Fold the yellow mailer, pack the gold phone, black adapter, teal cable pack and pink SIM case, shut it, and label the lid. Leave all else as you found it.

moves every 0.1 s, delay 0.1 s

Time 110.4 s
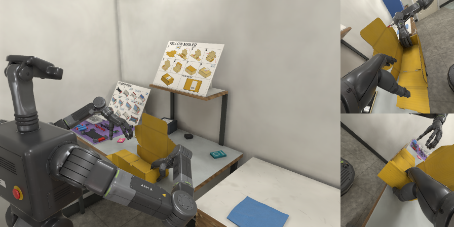C520 R484677502489599510423485562002t518544621i523561625m504560624r488559620l472559609e506641409 L429647557515597483410521537096t529505625i522391623m504391625r487392621l472397603e342634539

Lt507414453i504478481m500471485r496474484l490483486
Lt482439463i502489489m500483488r497483488l491486487
Lt487473481m500491492r498489491l495491490
Lt492493496i501499499m500499499r499496496l498497497
Lt493503507i501509508m500534518r501514510l499501500
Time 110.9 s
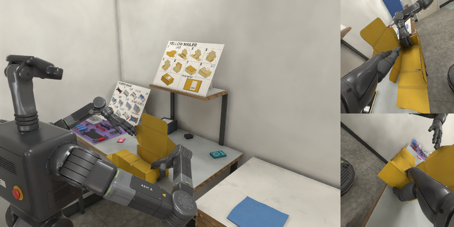C520 R484677502489599510423485562002t518544621i523561625m504560624r488559620l472559609e506641409 L429647557515597483410521537029t563400575i526360601m504352607r483361604l461380589e342634539

Lt488512515i503516513m501589508r504565518l504532517
Lt481518517i502524516m501602464r507598486l513572505
Lt479517511i502517510m501566442r506580445l516578471
Lt483509504m500521456r504537444l509548453
Lt491502498i500502500l505512464
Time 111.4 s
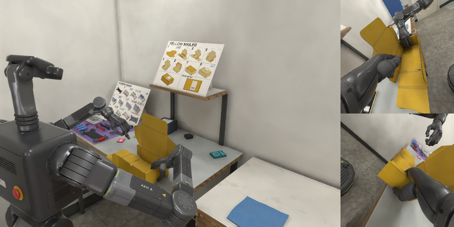C520 R484677502489599510423485562002t518544621i523561625m504560624r488559620l472559609e506641409 L429647557515597483410521537000t541416593i529387621m505459583r489459591l472451593e342634539

Lt497503501i500500499m500500493l503499485
L500501503t499501500r500499495l501499494
L491508513497496501500t500501500l501499497
L477518528494491503500t500501500
L470527540491488505500
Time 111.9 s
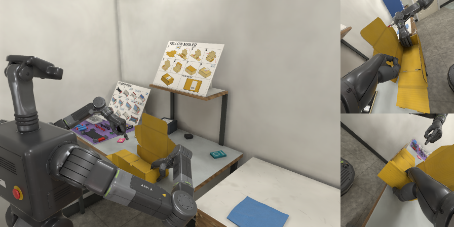C520 R484677502489599510423485562002t518544621i523562625m504560624r488559620l472559609e506641409 L428648558515597482409521536000t533421594i528394624m505460564r490463559l478463555e341634539

L472530543490487505500t500501500
L491532538492490504500
L515532530495494503500
L531530522497498502500
L535526517498499501500
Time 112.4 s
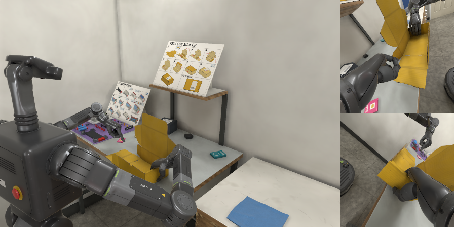C520 R484677502490599510423486562002t518543621i523561625m504560624r488559620l472559609e506641409 L420662575513595471403518516000t533422594i528394624m505460564r490463559l478462554e343633539

L533522514499500501500
L529518511
L520512507
L510507504500500500500e533473495
hold
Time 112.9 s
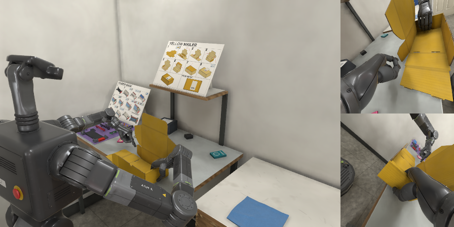C520 R484677502489599510423485562002t519544621i523561625m504560624r488559620l472559609e506641409 L434672581512594468403518515000t533422594i528394624m505460564r490463559l478462554e368622538

hold
hold
hold
hold
R499518499
R499513499
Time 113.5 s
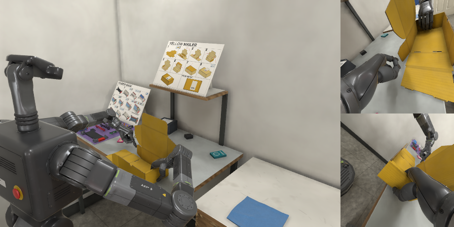C520 R484677502489599510423485562002t519544621i523561625m504560624r488559620l472559609e506641409 L434673581512594468403518515000t533422594i528394624m505460564r490463559l478462554e373618537

R499508499
R498504499
R496503497
R494503495
R492503493
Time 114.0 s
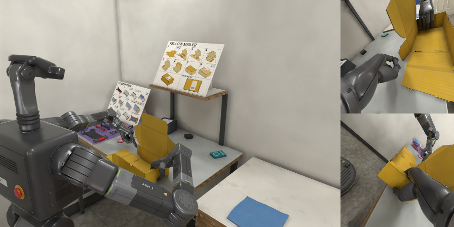C520 R484676502490599508423487562002t518543621i523562625m504560624r488559620l472558609e507640409 L435673582512594468403517515000t533422594i528394624m505460564r490463559l478462554e373618537

R492504492
R495508494
R497513496
R499518497
R499521497
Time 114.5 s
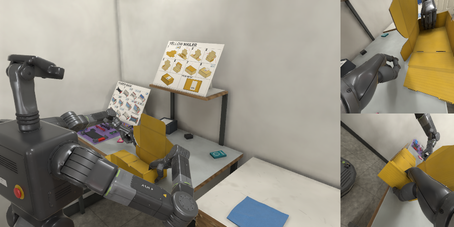C520 R482677500490599509423486562002t518544621i523562625m504560624r488559620l472558609e507640407 L435673582512594468403518515000t533422594i528394624m505460564r490463559l478462554e372618537

R499522497
hold
hold
L503504500500497500500
L503507497500494499500
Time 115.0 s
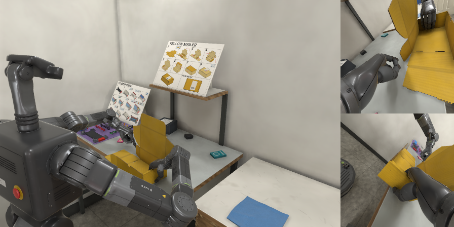C520 R482677500489599510423485562002t518544621i523562625m504560624r488559620l472558609e506641407 L435673581512594468403518515000t533422594i528394624m505460564r490463559l478462554e373618537

L501510494499492498500
L502509493499490497500e466532497
L504512491499488497500e466531494
L504511486499490497500
L504507480499494498500
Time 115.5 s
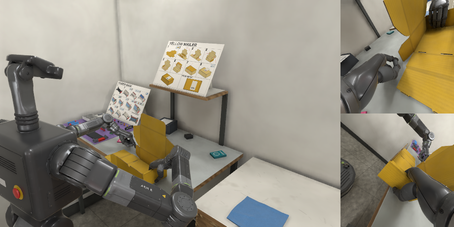C520 R482677500489599510423485562002t518544621i523562625m504560624r488559620l472558609e506641407 L436678577520593470402521499000t533422594i528394624m505460564r490463559l478462554e356635536

L497502479501498499500
L484500481503499500500
L477499484506502501500
L479497486508507502500i501495497
L487496484508512503500i501495497
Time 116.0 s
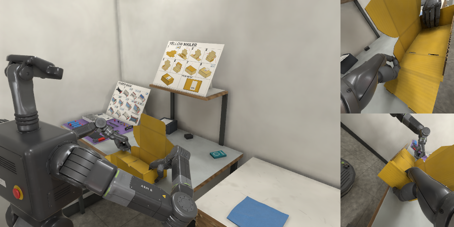C520 R482677500489599510423485562002t518544621i523562625m504560624r488559620l472558609e506641407 L430679568521595476402521498000t533422594i528394624m505460564r490463559l478462554e340645532

L493497480506514503500i501495496
L499498474503512503500i501495496
L506499470i501496495
L513499470499501501500i502496496
L518500472499496500500i502496496
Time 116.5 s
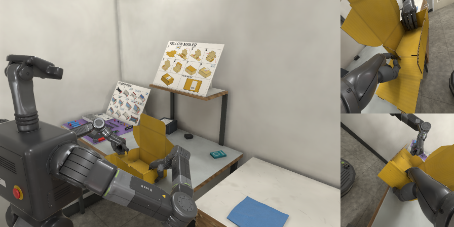C520 R482677500489599510423485562002t518544621i523562625m504560624r488559620l472558609e506641407 L428677556514597481403517516000t533422594i528390620m505460564r490463559l478462554e335646532

L523500476500492500500i503493496
L528501479500489500500i501499500
L531501487500488500500
L533501494499487500500i500502502
L527501500500489500500i500501501e516501499
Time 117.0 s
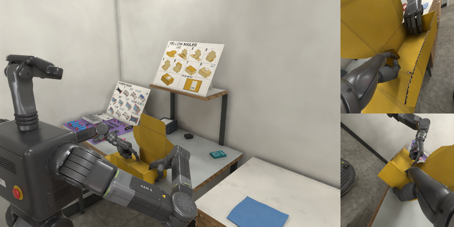C520 R482677500489599510423485562002t518544621i523562625m504560624r488559620l472558609e506641407 L441678545516597483401517500000t533422594i530388618m505460564r490463559l478462554e338650529

L515501501i500500501e508499501
L498501502500501500500i500500501
L480500503500508500500i500496499
L470500507500513500500i499498500
L468500513500514500500
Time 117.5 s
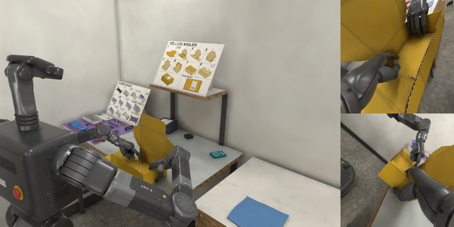C520 R482677500489599510423485562002t518544621i523562625m504560624r488559620l472558609e506641407 L441677545517597483401517499000t533422594i530388620m505460564r490463559l478462554e340650529

L471500521499513500500i499501501
L474500527499510500500i499503501
L473500528499507500500
L468501523499506500500
L461500517498507500500
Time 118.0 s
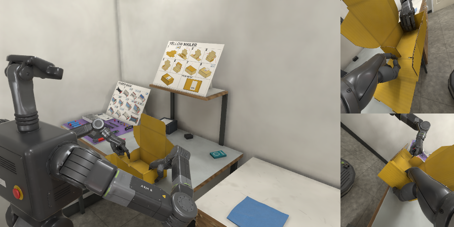C520 R482677500489599510423485562002t518544621i523562625m504560624r488559620l472558609e506641407 L426677556514597480403517517000t533422594i528390621m505460564r490463559l478462554e334646531

L456500511498508500500
L457500504498508500500
L458501495498507500500
L462501485498505500500
L466501475
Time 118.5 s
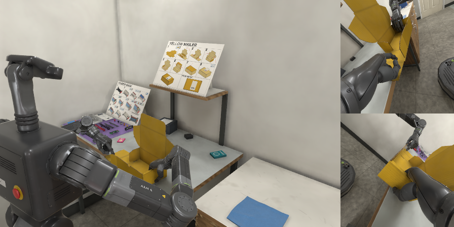C520 R482677500489599510423485562002t518544621i523562625m504560624r488559620l472558609e506641407 L404677557512596476406519528000t533422594i528390621m505460564r490463559l478462554e321644530

L485502473
L512503480e498502497
L530503494499500501500
L533502510
L531500516500500502500
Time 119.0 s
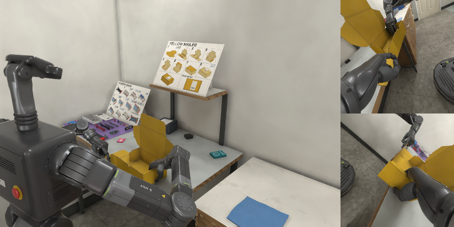C520 R482677500489599510423485562002t518544621i523562625m504560624r488559620l472558609e506641407 L405678548511596475406519529000t533422594i528390621m505460564r490463559l478462554e314645527

L532498514501500503500i500500501
L534497507501500506500
L534495499501500509500
L533494492499500512500
L528494487497500514500
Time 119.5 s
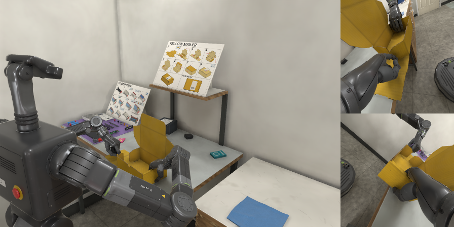C520 R482677500489599510423485562002t518544621i523562625m504560624r488559620l472558609e506641407 L420676551502597475405509530000t533422594i529392622m505460564r490463559l478462554e332644533

L522495485494500516500i500498499
L517495484492499517500
L513495483491499517500i500497499
L510496482491498516500i501497498
L506496481491498516500i501497498
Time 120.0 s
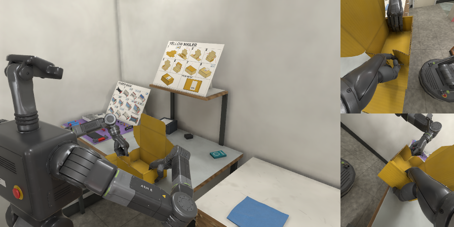C520 R482677500489599510423485562002t518544621i523562625m504560624r488559620l472558609e506641407 L428673543476590464405486529000t533422594i528391622m505460564r490463559l478462554e349639536

L503496480491497517500
L500495480491497517500
L497496481491496516500
L496497486493497513500i501500500
L498499493
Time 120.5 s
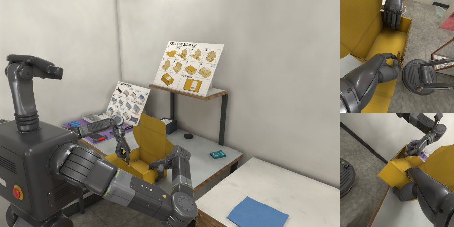C520 R482677500489599510423485562002t518544621i523562625m504560624r488559620l472558609e506641407 L427671532456574449410465527000t533422594i528389620m505460564r490463559l478462554e358637535

L502501503501501498500
L505503512505503490500i501501501
L505504520508504485500
L503505523509504483500
L499505524509503482500
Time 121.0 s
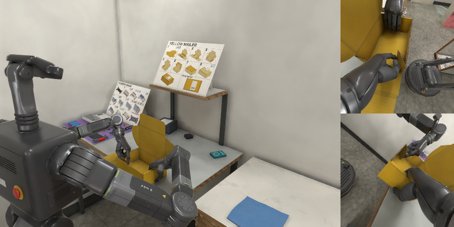C520 R482677500489599510423485562002t518544621i523561625m504560624r488560620l472559609e506641407 L428672536462581455408473529000t533422594i529389621m505460564r490463559l478462554e357637535

L495506523509503482500e475505502
L492506522509502482500i499500500e470506501
L489506521509501482500
L484503521509501483500
L477500522507503483500
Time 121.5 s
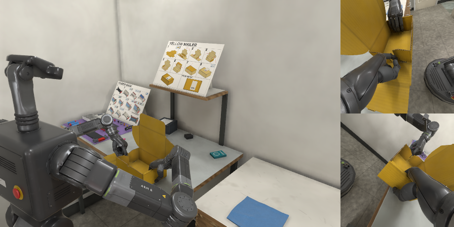C520 R482677500489599510423485562002t518544621i523561625m504560624r488560620l472559609e506641407 L426675547489595471405498530000t533422594i529390621m505460564r490463559l478462554e344640536

L475492522506506484500
L478483520505510485500
L484475516504513487500
L485473515504515487500
L489479513503512490500
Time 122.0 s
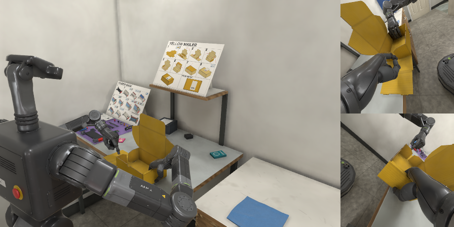C520 R482677500489599510423485562002t518544621i523561625m504560624r488560620l472559609e506641407 L415667557511597480413519545000t533422594i529390621m505460564r490463559l478462554e332640535

L494489508
L500498502500502499500
hold
L502501501
hold
Lt500507508i499501501m500501504r500500501
Lt497528524i496502502m500500522r500505511l500502504
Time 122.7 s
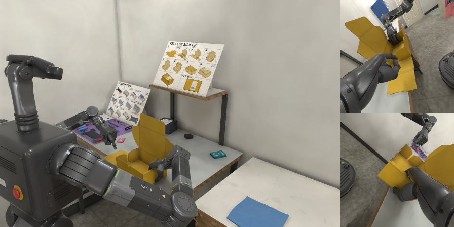C520 R482677500489599510423485562002t518544621i523561625m504560624r488560620l472559609e506641407 L413663559517597481418524552000t533422594i529390621m505460564r490463559l478462554e331639536

Lt491557531i494503502m499474552r498491545l501502527
Lt485577520i494504502m499441554r497453561l498479550
Lt486561506m499443535r496435548l491442545
Lt490537497m500463509r497441517l492437521
L501500501m500481500r501470500l498460499
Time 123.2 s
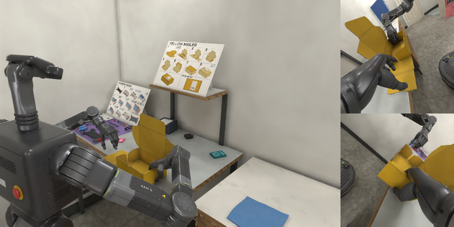C520 R482677500489599510423485562002t518544621i523561625m504560624r488560620l472559609e506641407 L413663559517597481418524552079t520497626i522394624m504412625r487425622l475442606e331639536

Lr501487497l501484495
Ll501493497
Ll500495498
L500504499499504496500l500496498
L499509495498509491500
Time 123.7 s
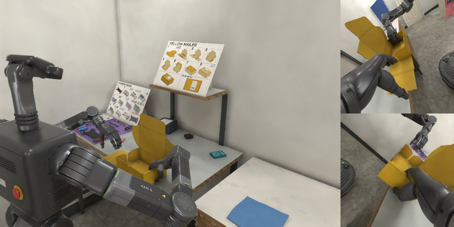C520 R482677500489599510423485562002t518544621i523561625m504560624r488560620l472559609e506641407 L413663559517597481418524552096t515512623i521394624m504394625r488393621l472398604e331639536

L499518493497511490500
L499526494498510491500
L501531495498507494500
L503533497
L507525495
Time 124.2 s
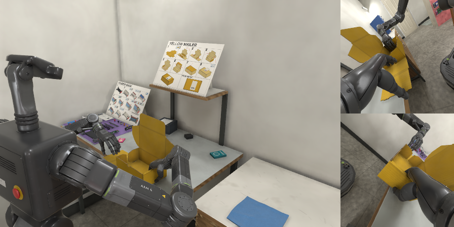C520 R482677500489599510423485562002t518544621i523561625m504560624r488560620l472559609e506641407 L413672556527593475431537563096t515512623i521394624m504394625r488393621l472395602e333644533

L511514491
L511493491
L509474492
L510462492t500493503e496490506
L512459490t501490504
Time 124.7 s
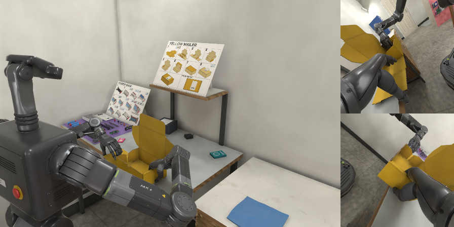C520 R482677500489599510423485562002t518543621i523561625m504560624r488560620l472559609e506641407 L415674553527593475431537563096t515520620i521394624m504394625r488393621l472395602e334646531

L514462488t501488504
L516463485t501488504
L519466482501500501500t500490503
L522467479502500502500
L524472477503500504500
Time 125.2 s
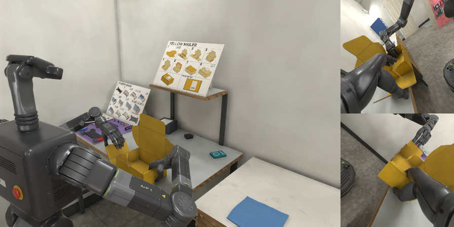C520 R482677500489599510423485562002t518543621i523561625m504560624r488560620l472559609e506641407 L422656546527593476431536563096t515511623i521394624m504394625r488393621l472395602e335641535

L525475476504500505500
L527479474504500505500t500498501
L528484472504500504500t500499500
L521491480503500503500t501500500
L511496491t501500500
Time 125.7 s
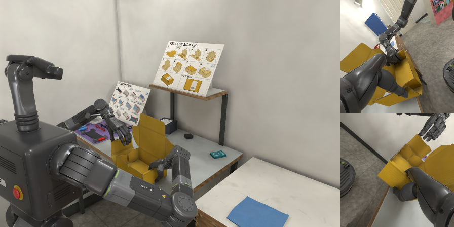C520 R482677500489599510423485562002t518544621i523561625m504560624r488560620l472559609e506641407 L434644534519597482429526565096t515509624i521394624m504394625r488393621l472395602e345636537

L493506510498499499500t501500500
L478515526495500496500t500501500
L470517539496500496500t500501500e474503499
L472511545498502498500e484494503
L478502548501503501500t500501500e497484508
